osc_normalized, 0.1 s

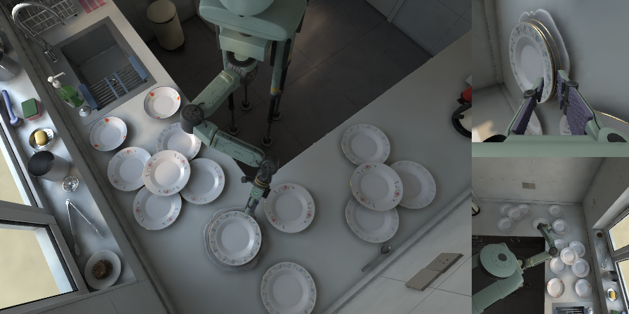R 793 253 877, 70 -9 -71, -70 9 -71, 23. Base. Camera 942 307 2053, -28 -16 -95, -37 93 -5

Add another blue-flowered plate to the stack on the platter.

[-0.025, 0.108, 0.020, 0.004, -0.032, 0.040, 0.69, 0.000, 0.000, 0.000]
